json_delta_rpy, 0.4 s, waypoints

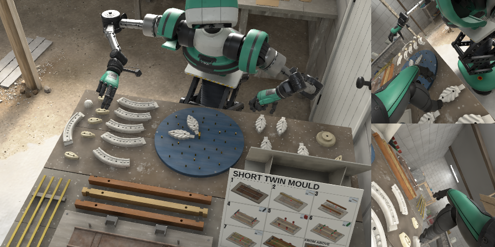R 597 -260 156, 71 -11 -70, 64 52 57, 96, tips 15 -12 123, 23 106 124, 6 106 125, -10 40 66, -21 39 60. L 293 331 105, -1 -1 -100, -17 99 -1, 57, tips 15 -10 124, 24 -83 125, 6 -83 125, -10 -40 66, -22 -39 60. Base. Camera 1527 523 1309, -62 -28 -73, -42 91 1

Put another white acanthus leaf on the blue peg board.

{"right": {"position": {"x": -60.6, "y": -83.4, "z": -63.6}, "rotation": {"roll": 4.8, "pitch": 26.2, "yaw": -15.1}, "thumb": {"thumb_x": -0.2, "thumb_y": 0.3, "thumb_z": 0.1}, "index": {"index_x": -0.6, "index_y": 0.0, "index_z": 0.0}, "middle": {"middle_x": -0.7, "middle_y": 0.0, "middle_z": 0.0}, "ring": {"ring_x": 0.0, "ring_y": 0.2, "ring_z": -0.1}, "little": {"little_x": 0.6, "little_y": -0.7, "little_z": 0.4}}, "left": {"position": {"x": 0.0, "y": 0.1, "z": -0.1}, "thumb": {"thumb_x": 0.0, "thumb_y": 0.3, "thumb_z": 0.0}, "index": {"index_x": 0.0, "index_y": -0.1, "index_z": 0.0}, "middle": {"middle_x": 0.0, "middle_y": 0.1, "middle_z": 0.0}, "ring": {"ring_x": -0.1, "ring_y": -0.5, "ring_z": 0.6}, "little": {"little_x": 0.2, "little_y": 0.0, "little_z": 0.0}}, "base": {"forward": -0.1, "left": 0.0, "turn_left": 0.0}}
